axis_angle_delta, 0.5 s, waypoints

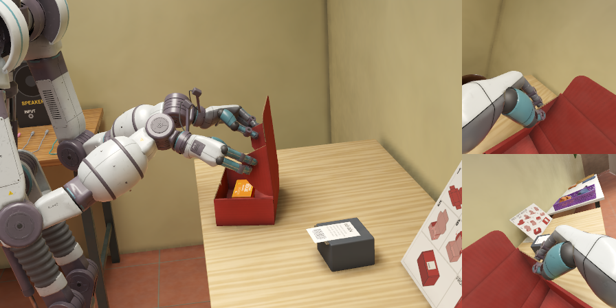R 661 -150 189, 81 29 -51, 36 -93 3, 0, tips 24 49 153, 31 70 156, 7 65 153. L 679 94 189, 76 -39 -52, -47 -88 -3, 0, tips 24 -48 153, 30 -68 155, 5 -63 153. Base. Camera 748 -1777 823, -7 93 -35, 100 5 -8

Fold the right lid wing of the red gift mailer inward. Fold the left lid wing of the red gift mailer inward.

right position: -4.0 0.8 -5.0; rotation: -0.08 -0.99 0.11 11.5; thumb: 0.1 2.3 -0.9; index: -0.2 -2.0 -0.8; middle: 0.0 -0.4 -0.2
left position: -4.0 0.3 -4.5; rotation: -0.06 -1.00 -0.07 12.0; thumb: 0.1 -2.2 -0.9; index: -0.1 1.6 -0.6; middle: 0.1 0.6 -0.3
base: 0.1 0.0 0.0
